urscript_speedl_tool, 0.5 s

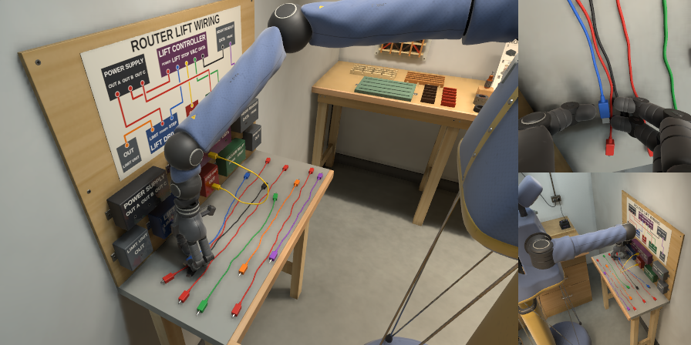R -200 757 633, -6 100 -5, 65 0 -76, 23, tips 0 -24 158, 15 23 160, -15 20 158. Base. Camera 768, 0 58 81, 100 0 0

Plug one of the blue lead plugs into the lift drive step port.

speedl(in_tool([0.000, 0.000, 0.000, 0.00, 0.00, 0.00]), a=5)
rq_move(232)
set_thumb([0.000, 0.011, 0.000])
set_index([0.000, -0.010, 0.000])
set_middle([0.000, -0.012, 0.000])
set_base([0.000, 0.000, 0.000])
